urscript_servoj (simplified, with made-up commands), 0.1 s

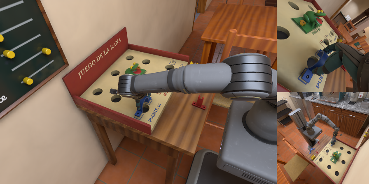R joints -54 52 -48 84 1 67 105, 513 71 70, 0 1 -100, 1 -100 -1, 62, tips 13 3 104, 18 77 106, 3 78 105. Torso joints 477. Base. Camera 258 495 623, 38 -60 -70, -88 -47 -8
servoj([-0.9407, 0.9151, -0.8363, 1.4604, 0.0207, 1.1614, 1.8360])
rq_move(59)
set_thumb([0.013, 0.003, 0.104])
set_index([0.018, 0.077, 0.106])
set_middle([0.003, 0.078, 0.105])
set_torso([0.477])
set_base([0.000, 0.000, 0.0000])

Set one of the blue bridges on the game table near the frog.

servoj([-0.9358, 0.9283, -0.8295, 1.4595, 0.0256, 1.1504, 1.8409])
rq_move(106)
set_thumb([0.014, 0.025, 0.103])
set_index([0.017, 0.064, 0.106])
set_middle([0.003, 0.070, 0.105])
